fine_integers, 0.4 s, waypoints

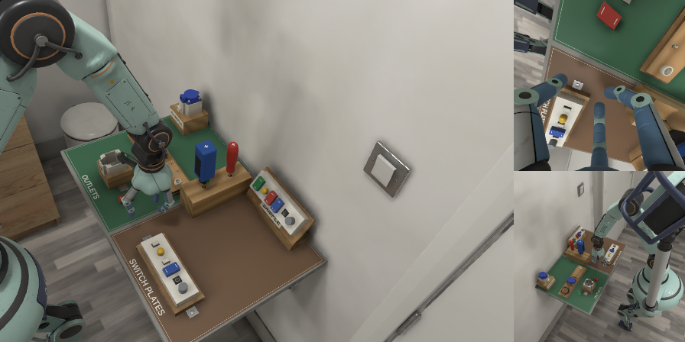R 365 59 885, 0 -1 -100, 100 3 0, 47, tips 0 -60 147, 15 9 147, -15 9 147. Base. Camera 164 -578 1776, 42 53 -74, 86 -49 14
36476,5876,88515,21871,22499,-56,4716,0,-5985,14663,1466,856,14657,-1542,913,14688,0,0,0

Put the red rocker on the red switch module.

34119,15964,86356,22437,21953,-38,4702,0,-6033,14665,1541,925,14584,-1537,899,14692,3,1,0
